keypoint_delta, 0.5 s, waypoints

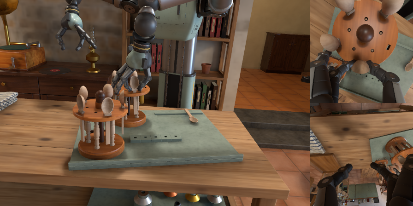R -364 170 1100, 3 90 -43, 100 -3 1, 44, tips 0 -32 144, 23 103 129, 0 30 147, -23 103 129. L -61 273 884, -14 98 16, 89 5 45, 21, tips 0 20 145, 23 -79 145, 0 -19 147, -23 -77 145. Base. Camera 451, 2 35 94, 100 -6 0

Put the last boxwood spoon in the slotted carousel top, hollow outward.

R500500500495500500504500500t500499500i500500500m500500500r500500500 L500500500519501509482499491t500511500i500480487m500490500r500479488 B500500500
